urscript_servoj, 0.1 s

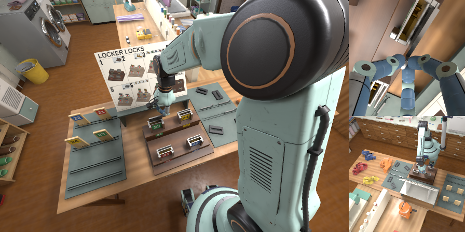R joints -22 20 103 5 51 6, 419 201 194, -6 10 -99, 97 22 -4, 3, tips 0 -11 147, 7 6 146, -6 6 145. Torso joints 280. Base. Camera 42 201 715, 55 -8 -83, -14 -99 0
servoj([-0.3790, 0.3495, 1.8052, 0.0923, 0.8848, 0.0983])
rq_move(250)
set_thumb([0.000, -0.011, 0.147])
set_index([0.007, 0.006, 0.146])
set_middle([-0.006, 0.006, 0.145])
set_torso([0.280])
set_base([0.000, 0.000, 0.0000])

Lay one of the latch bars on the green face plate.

servoj([-0.3685, 0.3698, 1.8031, 0.1261, 0.8807, 0.0738])
rq_move(255)
set_thumb([0.000, 0.002, 0.140])
set_index([0.002, -0.001, 0.142])
set_middle([-0.003, -0.001, 0.142])
